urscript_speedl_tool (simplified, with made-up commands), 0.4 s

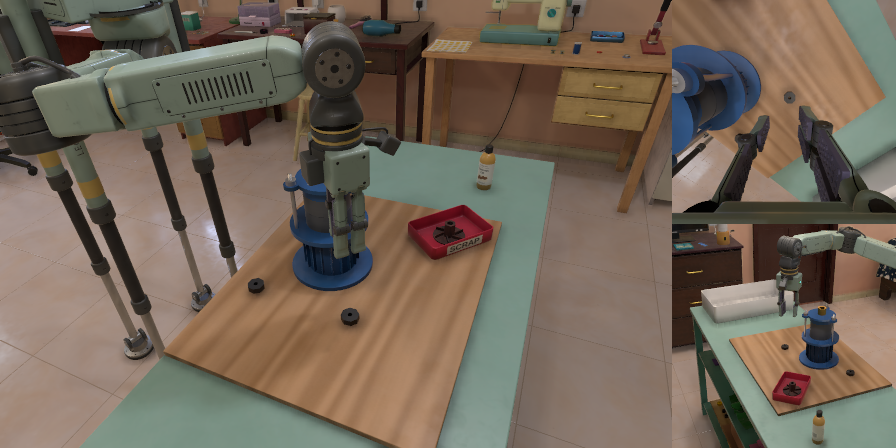R -14 391 521, -1 100 1, 38 1 -93, 37. Base. Camera 572, -4 58 81, 100 6 0

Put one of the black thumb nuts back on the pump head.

speedl(in_tool([-0.005, 0.025, 0.222, -0.01, 0.01, -0.05]), a=5)
rq_move(176)
set_base([0.000, 0.000, 0.000])
